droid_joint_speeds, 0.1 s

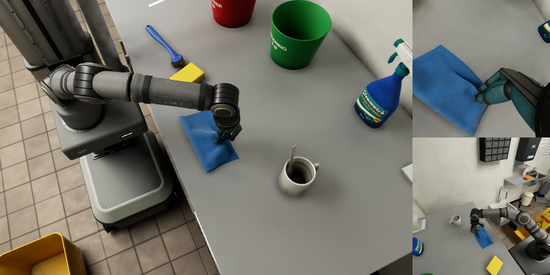R joints -23 47 44 59 -27 78 -31, 400 363 37, 0 -50 -86, 0 86 -50, 0, tips 13 33 106, 14 44 106, 5 37 59. Torso joints 472. Camera 784 173 842, -45 17 -88, 40 92 -2

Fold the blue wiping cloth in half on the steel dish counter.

[-0.12, 0.08, -0.03, -0.15, -0.03, 0.05, 0.04, 1.00, 0.000, 0.000, 0.000, 0.000, 0.000, 0.000, 0.000, 0.000, 0.000, 0.000]
